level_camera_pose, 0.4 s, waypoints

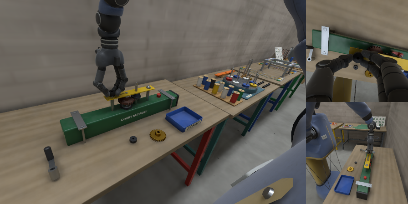R -142 292 547, 0 100 0, 67 0 74, 19, tips 0 -21 175, 15 21 177, -15 19 177. Camera 472, 6 51 86, 99 -11 0
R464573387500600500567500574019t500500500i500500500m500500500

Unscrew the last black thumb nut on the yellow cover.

R465573387500600500517500599005t500503499i500498499m500497499
